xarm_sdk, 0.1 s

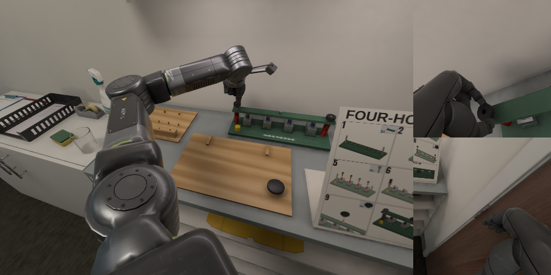R 347 -362 312, 0 0 -100, 100 0 0, 96, tips 15 -12 123, 21 106 124, 4 106 125, -13 107 122, -28 104 102. L 450 590 114, 1 3 -100, -53 -84 -3, 12, tips 16 -29 124, 16 -66 125, 7 -45 63, -10 -43 56, -22 -42 51. Base. Head 62 39. Camera 70 76 495, 31 69 -66, 88 -47 -7
right.set_servo_cartesian([347.4, -362.5, 311.6, -180.0, 0.0, 90.0])
right.set_gripper_position(850)
right.move_thumb(15.0, -12.0, 123.1)
right.move_index(21.1, 105.6, 124.2)
right.move_middle(4.0, 106.2, 125.3)
right.move_ring(-12.5, 106.7, 121.6)
right.move_little(-28.2, 104.4, 102.2)
left.set_servo_cartesian([450.5, 590.3, 113.8, -178.3, 0.3, -32.3])
left.set_gripper_position(105)
left.move_thumb(16.0, -28.5, 123.9)
left.move_index(15.6, -66.1, 125.3)
left.move_middle(6.6, -44.6, 62.6)
left.move_ring(-10.2, -42.8, 56.1)
left.move_little(-21.9, -41.7, 50.6)
base.move(0.0, 0.0, 0.0)
head.move(62.2, 39.2)

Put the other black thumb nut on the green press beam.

right.set_servo_cartesian([347.3, -362.5, 311.7, -180.0, 0.0, 90.0])
left.set_servo_cartesian([450.2, 590.8, 111.0, -178.4, 0.8, -32.3])
left.set_gripper_position(0)
left.move_thumb(17.1, -41.5, 120.0)
left.move_index(17.3, -53.1, 121.8)
left.move_middle(6.6, -44.7, 62.6)
left.move_ring(-10.6, -42.2, 55.9)
left.move_little(-21.2, -40.9, 51.1)
head.move(62.0, 39.1)
